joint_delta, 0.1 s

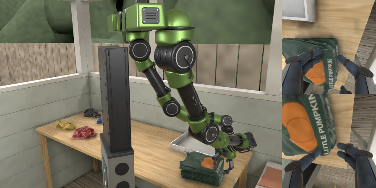R joints -12 20 53 48 -101 65, 470 -29 909, -20 16 -97, 57 -78 -25, 40, tips 0 -29 145, 12 28 146, -12 28 147. L joints -15 22 57 22 -63 134, 561 71 907, -21 16 -97, 54 -80 -25, 40, tips 0 29 145, 12 -28 147, -12 -28 147. Torso joints 835. Base. Camera -304 -1026 1659, 29 93 -25, 95 -30 -2

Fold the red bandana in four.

R484456638464478563501t500500500i500500501m500500500 L512453616537487487499t500500500i500500500m500500500 B500500500
